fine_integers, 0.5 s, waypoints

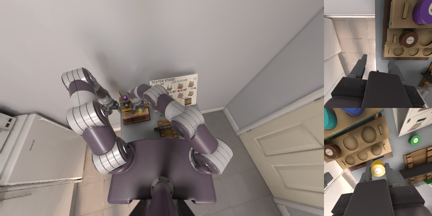R 427 178 158, 1 0 -100, 3 -100 0, 40. L 418 376 148, 0 -1 -100, 3 -100 1, 62. Base. Head 0 60. Camera 5 2 921, 50 0 -87, 0 -100 0
42670,17820,15777,31379,484,97,4017,41841,37560,14832,31360,516,-36,6233,0,0,0,8,10465

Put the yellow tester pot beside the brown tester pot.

42965,17912,15632,31375,487,39,3424,42127,37635,14664,31353,517,-94,6233,8745,-824,1778,3,10464
